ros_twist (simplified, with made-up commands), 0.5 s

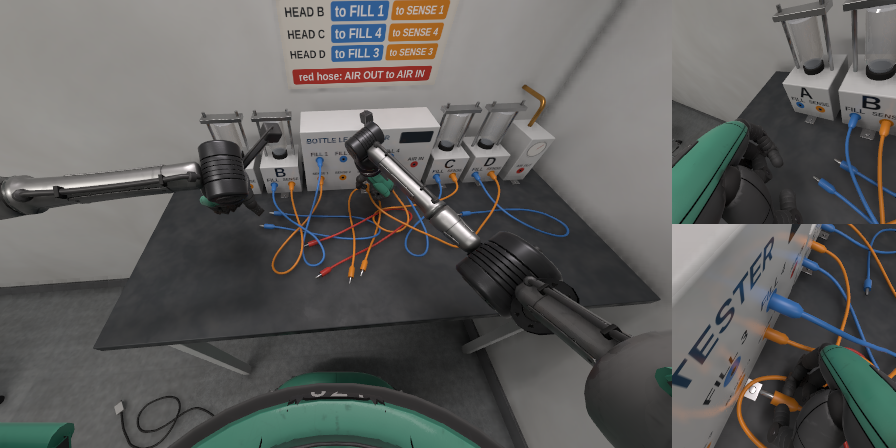R 609 -88 886, 29 35 -89, 6 -94 -34, 2, tips 19 35 106, 19 57 108, 7 46 62, -10 44 56, -22 43 50. L 460 193 978, 22 -15 -96, -57 -82 0, 14, tips 17 -27 107, 17 -67 108, 6 -44 74, -10 -40 66, -21 -39 59. Base. Head 0 47. Camera 109 0 1351, 63 0 -78, 0 -100 0

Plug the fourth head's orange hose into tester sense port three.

right_twist: {linear: {x: 0.041, y: 0.003, z: 0.002}, angular: {x: -0.02, y: 0.05, z: 0.01}}
right_gripper: {position: 0.000}
right_thumb: {thumb_x: 0.000, thumb_y: 0.001, thumb_z: 0.000}
right_index: {index_x: 0.000, index_y: -0.001, index_z: -0.001}
right_middle: {middle_x: 0.000, middle_y: 0.000, middle_z: 0.000}
right_ring: {ring_x: -0.002, ring_y: -0.002, ring_z: 0.000}
right_little: {little_x: 0.000, little_y: 0.000, little_z: 0.000}
left_twist: {linear: {x: 0.000, y: 0.000, z: 0.000}, angular: {x: 0.00, y: 0.00, z: 0.00}}
left_gripper: {position: 0.014}
left_thumb: {thumb_x: 0.000, thumb_y: 0.000, thumb_z: 0.000}
left_index: {index_x: 0.000, index_y: 0.000, index_z: 0.000}
left_middle: {middle_x: 0.000, middle_y: 0.000, middle_z: 0.000}
left_ring: {ring_x: 0.000, ring_y: 0.000, ring_z: 0.000}
left_little: {little_x: 0.000, little_y: 0.000, little_z: 0.000}
cmd_vel: {linear: {x: 0.000, y: 0.000}, angular: {z: 0.000}}
head: {pan: 0.00, tilt: 0.00}
